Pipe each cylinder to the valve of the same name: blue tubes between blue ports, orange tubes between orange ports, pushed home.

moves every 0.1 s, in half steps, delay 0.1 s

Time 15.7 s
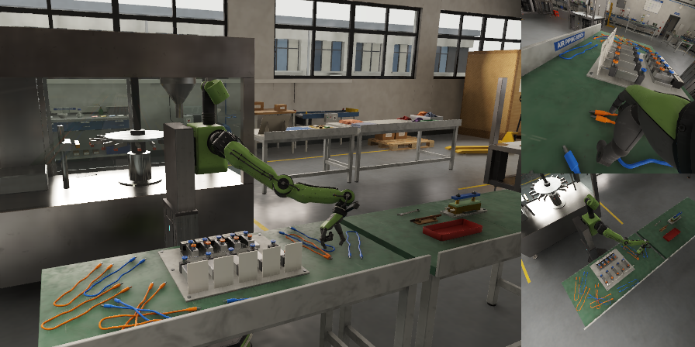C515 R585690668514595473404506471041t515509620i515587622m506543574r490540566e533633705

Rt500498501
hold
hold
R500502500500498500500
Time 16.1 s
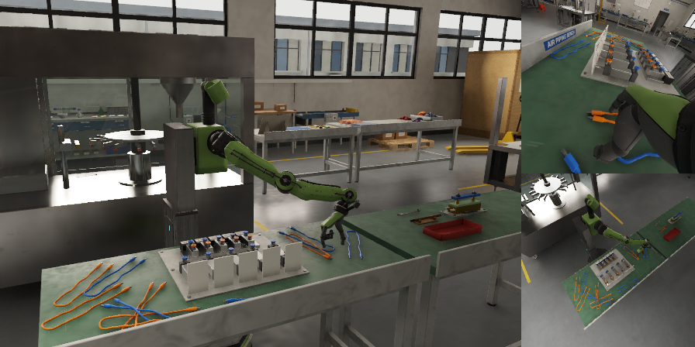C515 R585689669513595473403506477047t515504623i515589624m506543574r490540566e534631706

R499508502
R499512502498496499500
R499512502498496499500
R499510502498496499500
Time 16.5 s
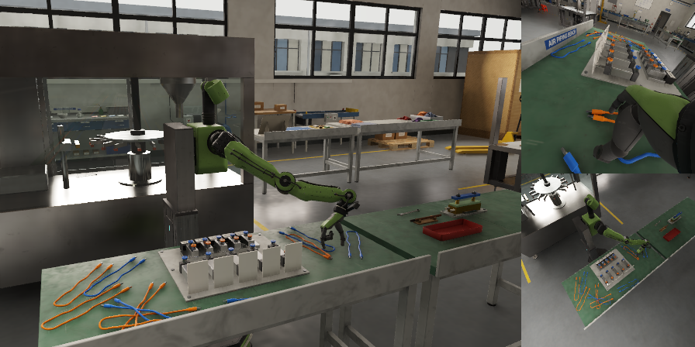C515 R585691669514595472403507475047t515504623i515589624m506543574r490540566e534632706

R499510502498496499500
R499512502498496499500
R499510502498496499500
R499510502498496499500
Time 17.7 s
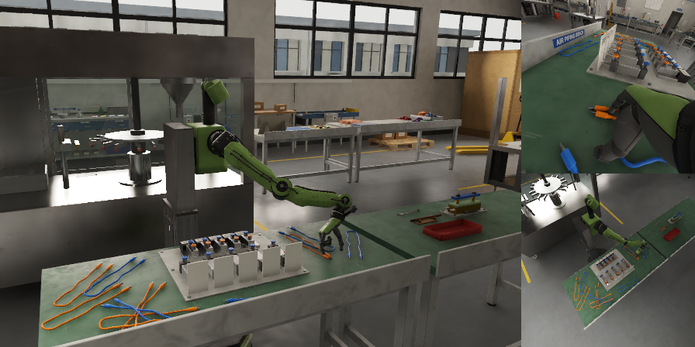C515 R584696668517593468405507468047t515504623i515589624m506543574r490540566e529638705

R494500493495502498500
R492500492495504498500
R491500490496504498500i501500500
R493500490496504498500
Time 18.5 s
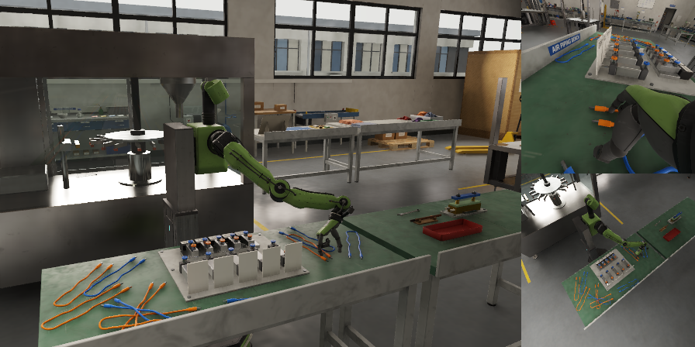C515 R581696664517591461404506473047t515504623i515589624m506543574r490540566e527640703

R492500494
R492500494497504501500
R490500493496504500500
R490500493496504500500
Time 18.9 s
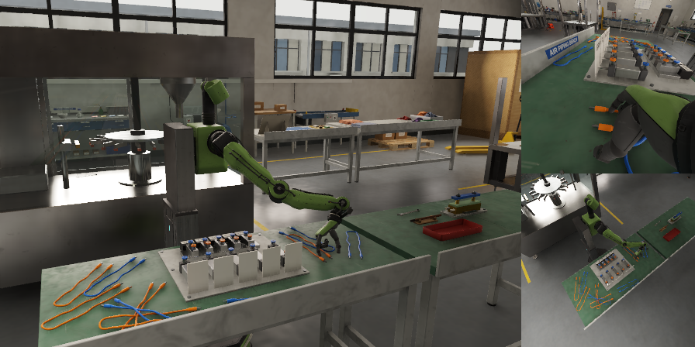C515 R579696663515590458403505475047t515504623i515589624m506543574r490540566e526641702

R490500493
R492500494497504501500
R492500494
R495500496498502499500
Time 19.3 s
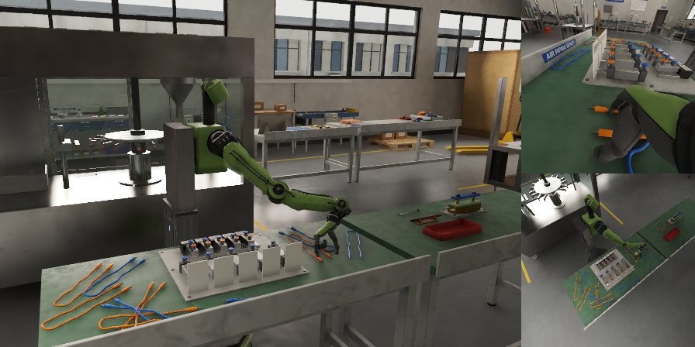C515 R577696661514589456403504478047t515504623i515589624m506543574r490540566e525641701

R498500499i499500500
hold
hold
hold
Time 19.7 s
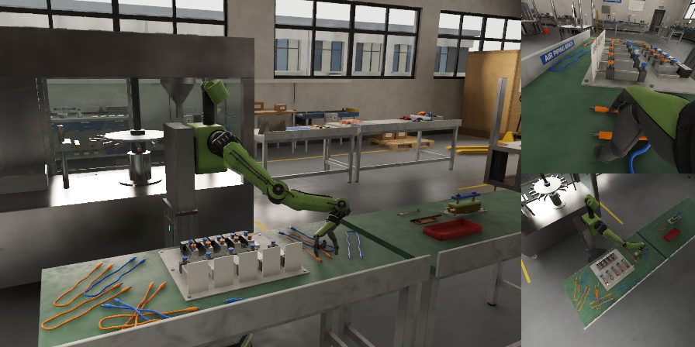C515 R577696661514588455402504479047t515504623i514589624m506543574r490540566e525641701

hold
R502486501507512503500t500502497i500495492
R502474501515522507500t501509490i502488483
R502480501515512507500t501511484i502489485
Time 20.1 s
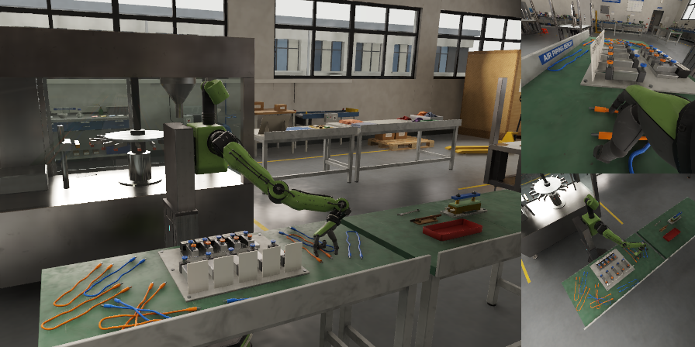C515 R577694661510590457401503485043t515506622i515584620m506543574r490540566e530636703

R503494503511496505500t501511487i502491492
R503498503509488504500t501510492i501490498
R503498503508488506500t501510498i501489500
R503498503508488506500t501511499i500495500
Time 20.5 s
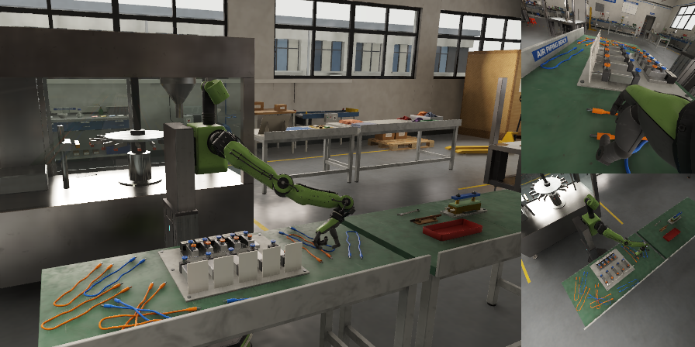C515 R577693662507593465401501484024t516519607i517572608m506543574r490540566e532634703

R503498503508488506500t500507500i500498500
R503498503509488504500t500502498i501493497m500500499r500500499
R503500503509488504500t500496500i500497500m500500501r500500499
R503500503509488504500t501500500m500500501r500500499
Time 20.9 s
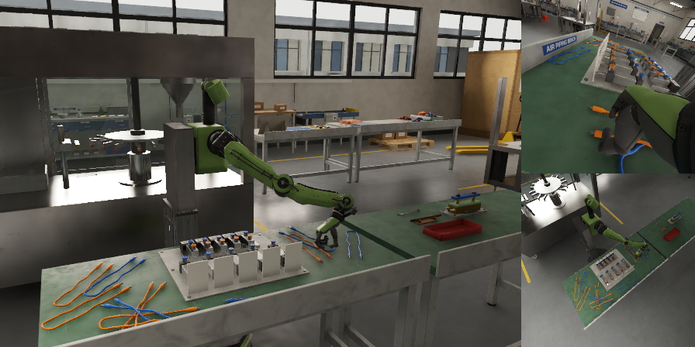C515 R578693663505596473404498474010t517528606i518563606m506543574r490540566e532633703

R502498505509488504500t500502500i500497500m500501500
R502498505508488506500t501515494i502487493m500500497r500500498e502492501
R502500505508488506500t500503499i500498499m500500499r500500501
Rt500498502i499506502m500500501
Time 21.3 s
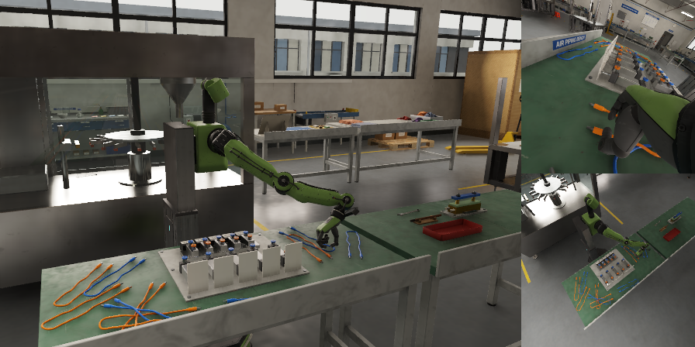C515 R578693664504598479406497466004t518532605i519559606m506544573r490540565e532631704

R503498499502498501500
hold
Rt500499500
R500498500
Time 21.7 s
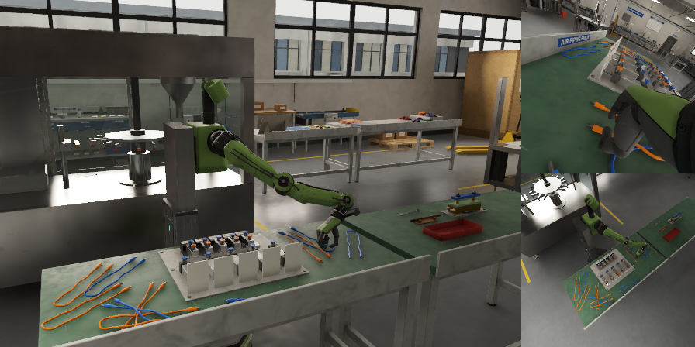C515 R579693664503598481407496462009t518530607i518564608m506544574r490540566e532632703

R513492495501500494500
R526488492499498487500
R523496502496494489500
R512506516494492495500
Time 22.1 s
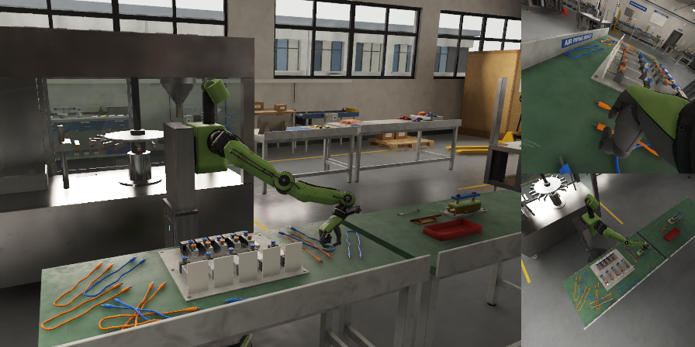C515 R583691663510598481408501460009t518530606i518564608m506544574r490540566e532631703

R500510520494492499500
R492510514495496502500
R490508507
hold
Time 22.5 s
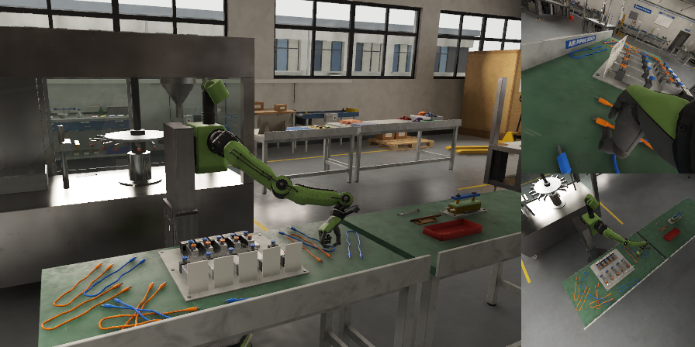C515 R582693666510597477410500457009t518530606i518564608m506544574r490540566e530636704

hold
R500498500
hold
hold
R495510491509506504500
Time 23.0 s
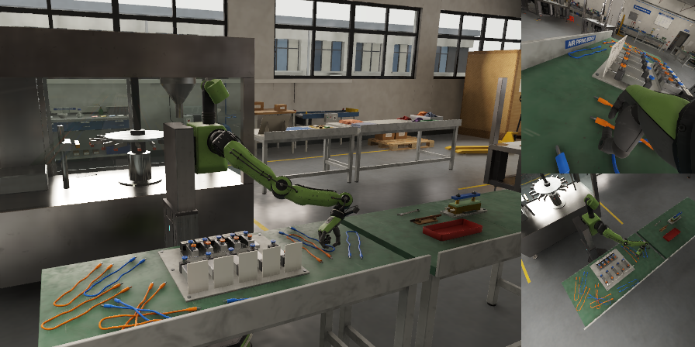C515 R582693666510597477410500457009t518530606i518564608m506544574r490540566e530636704

R487518485518510508500
R485522489515508507500
R488524492
R493522497
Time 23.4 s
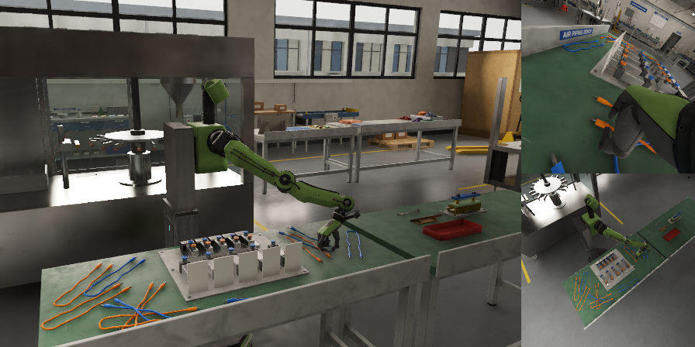C515 R579698664505599486407500462009t518530606i518564608m506544574r490540566e535629705

R498518499499498497500
R500514500
R500510500
hold
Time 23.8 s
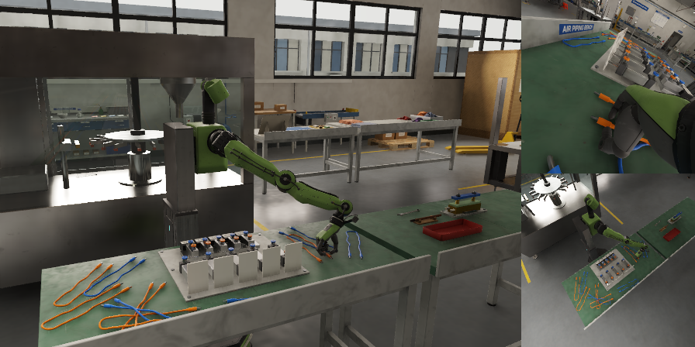C515 R579701664507599486408501461009t518530606i518564608m506544574r490540566e534629706

hold
hold
Rt500505500i501495500
hold
Ri500495500
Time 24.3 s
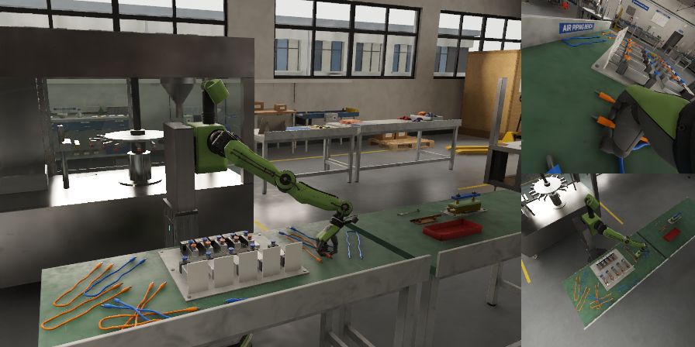C515 R579702664507599486408501461004t518533606i518561608m506544574r490540566e534630706

Ri500495500
Rt500501500i500495500
Rt500502500i500499500
Rt501508495i502491494m500500499r500500498
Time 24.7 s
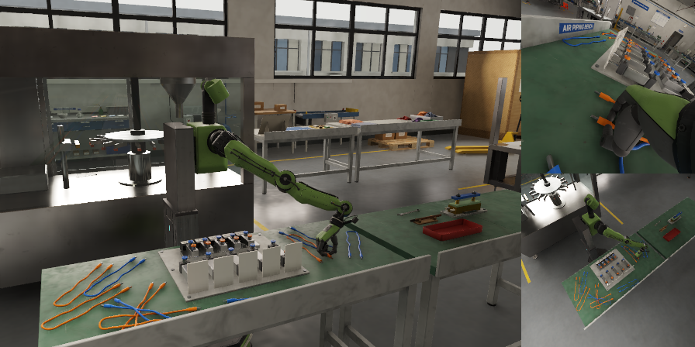C515 R579702664507599486408501461001t517535607i518557608m506544574r490540566e534630706

Rt503519487i505482486m500500497r500500497
Rt504526480i506475479r500500497
Rm500500497r500500497
Rt503526481i506474479m500500497r500500497
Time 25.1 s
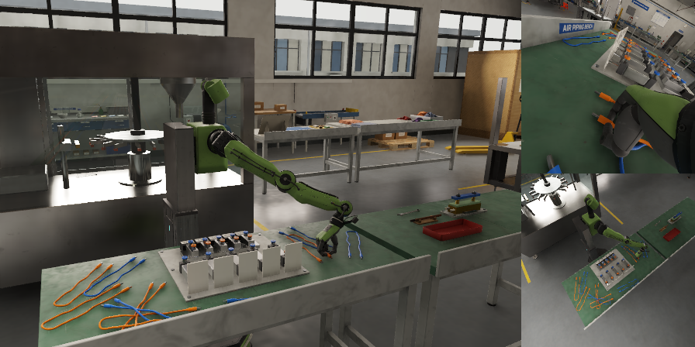C515 R579702664507599486408501461000t519537605i519557607m506544571r490540563e534630706

Rm500500497r500500497
Rm500500497r500500497
hold
Ri506473478m500500497r500501497
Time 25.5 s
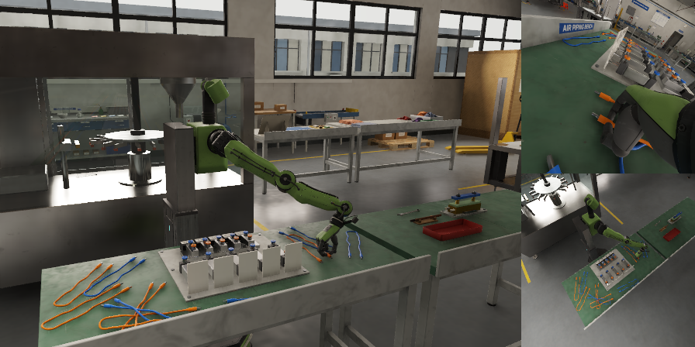C515 R579702664507599486408501461000t518537605i519557608m506544567r490540559e534630706

hold
Rm500500497
R502488501499500502500r500501499
R502468501498502504500
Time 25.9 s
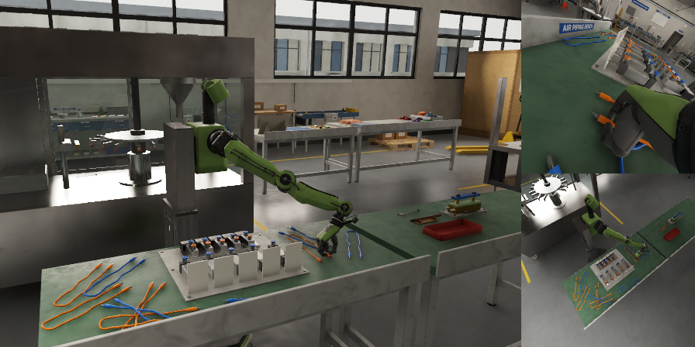C515 R579701664507599486408501461000t518538606i519557608m507544564r490541557e534630706

R510446493498500504500m500501498r500501499
R524428480499494497500
R535418470500488491500
R540416463501486487500
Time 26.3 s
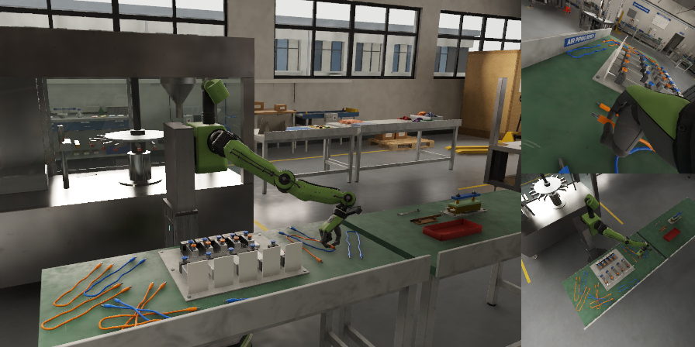C515 R584686660509598485410502457000t518538606i519557608m507545562r490542556e533628701

R540416463500484485500
R540416465498484484500
R539412467497482483500
R536410468495482482500
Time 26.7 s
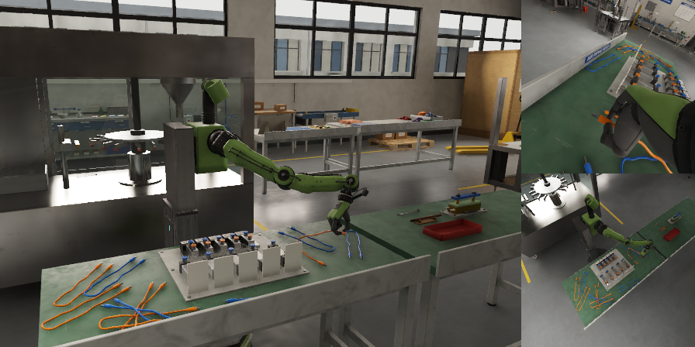C515 R592670653521597487415511448000t518538606i519557608m507545562r490542556e533623696

R531410470492482483500
R527408475492482483500
R523406477492482483500
R519404478490484483500
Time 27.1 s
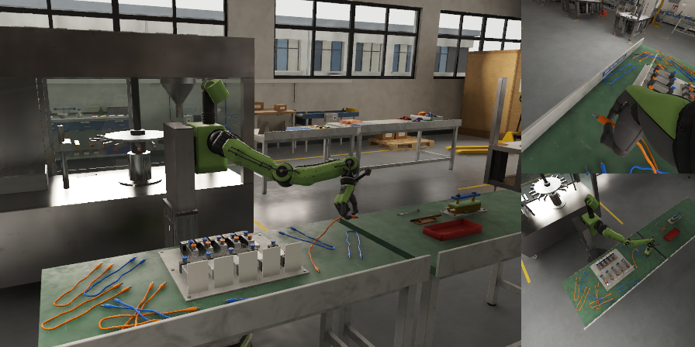C515 R599647646537592485427519434000t518538606i519557608m507545562r490542556e531616689

R514414482491486485500
R510434487492488488500
R506448492493490490500
R503452493494492493500
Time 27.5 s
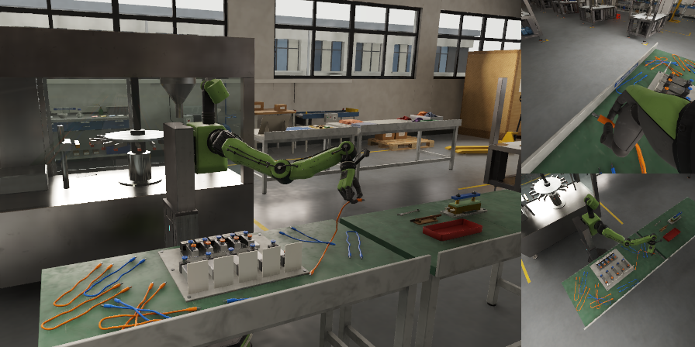C515 R602631643547587484435521427000t518538606i519557608m507545562r490542556e530613686

R502450495495494491500
R502448495493494490500
R502450496493492490500
R500450496493492490500
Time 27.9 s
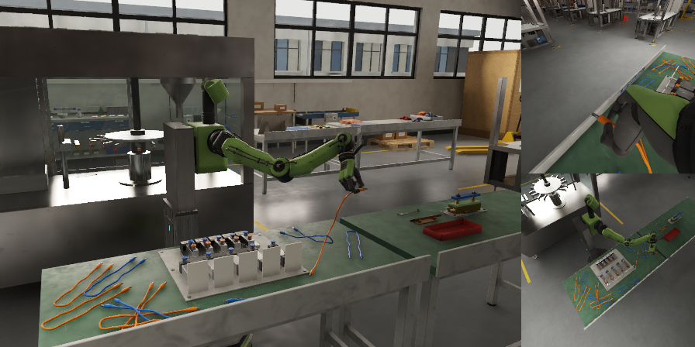C515 R603621641552583482440521423000t518538606i519557608m507545562r490542556e529611684

R500448496493494490500
R499448497493494490500
R496438498492492488500
R493418497489490484500
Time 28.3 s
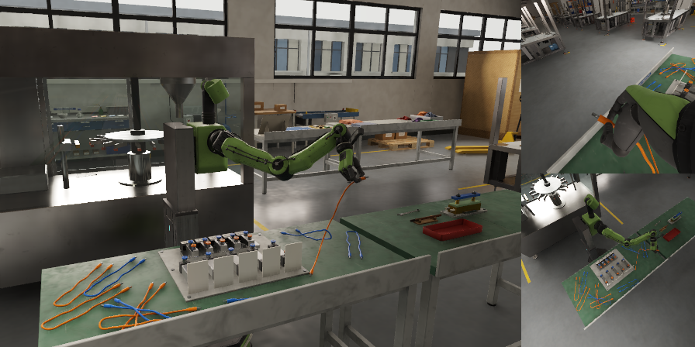C515 R603607640560577481447521418000t518538606i519557608m507545562r490542556e528607681

R487404499488490482500i507473477r500501500
R485400500487490481500
R482400501485490480500
R480402504485490480500
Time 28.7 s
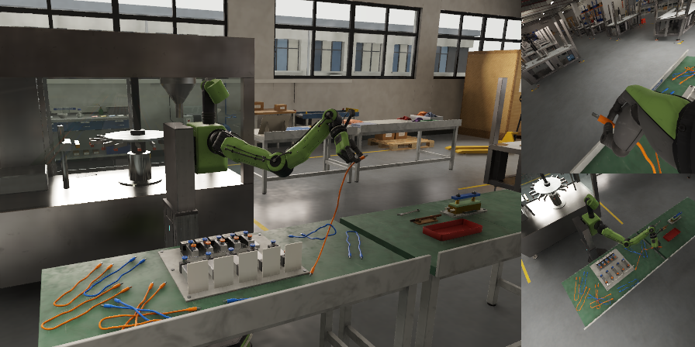C515 R601588640571568479455520413000t518538606i518557608m507545562r490543556e527604679

R478404505486490478500
R475406506486492478500
R472410505486492478500
R471416507486492478500
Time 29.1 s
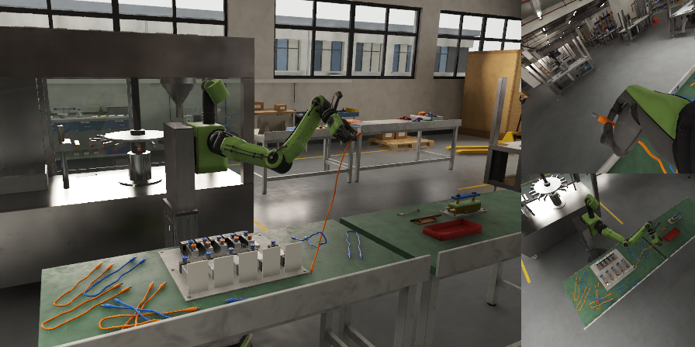C515 R595564641583551477465516408000t518538606i518557608m507545562r490543556e524598675

R473424507487494479500
R473432507488494482500
R475442506489494484500
R477448507489496484500
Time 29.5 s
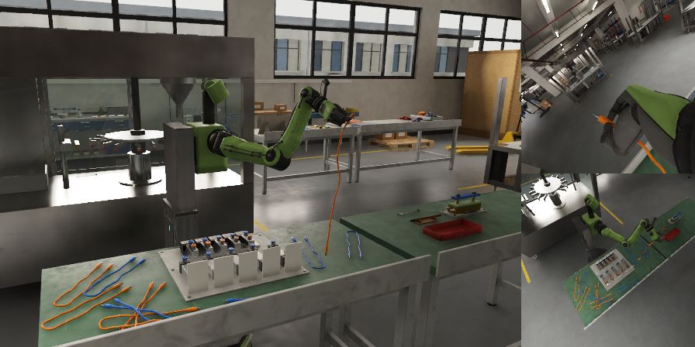C515 R590548643590537477471512405000t518538606i518557608m507545562r490543556e522595673

R480456506490498487500
R482464505492498488500
R485472504495498491500
R489478504496498494500
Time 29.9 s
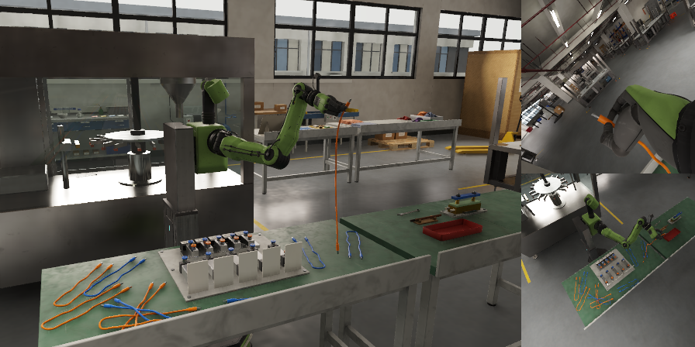C515 R586540644593528476473508404000t518538606i518557608m507545562r490543556e521594672

R494484504497498497500
R497490503497498497500
R497496501
hold
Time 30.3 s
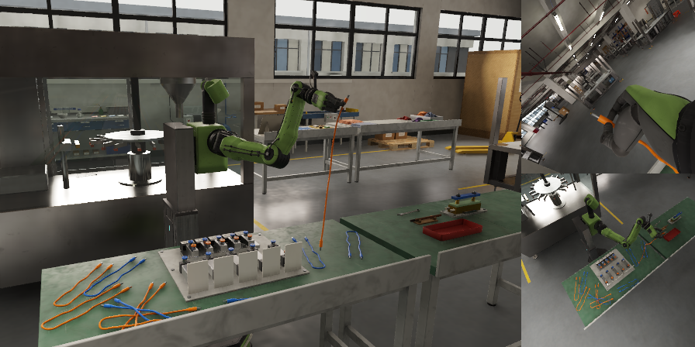C515 R585537644594525477474507404000t518538606i518557608m507545562r490543556e521593672

hold
hold
hold
hold
